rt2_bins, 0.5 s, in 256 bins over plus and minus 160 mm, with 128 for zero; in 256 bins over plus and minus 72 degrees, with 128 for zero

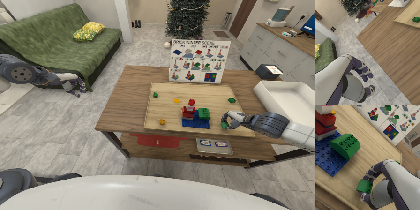R 439 -349 839, 0 0 -100, 100 9 0, 25, tips 15 28 124, 23 68 125, 6 68 125, -9 40 63, -21 39 57. L 469 429 991, 0 0 -100, -99 17 0, 16, tips 15 -31 124, 24 -62 126, 6 -62 125, -10 -40 66, -22 -39 60. Base. Head 5 51. Camera 126 7 1365, 62 6 -78, 9 -100 0

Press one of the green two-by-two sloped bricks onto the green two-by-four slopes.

0 128 128 132 128 128 128 228 128 128 128 128 128 128 128 128 128 127 129 124 128 128 126 128 128 128 128 128 128 213 128 128 128 128 128 128 128 128 128 128 128 128 128 128 128 128 128 128 128 128
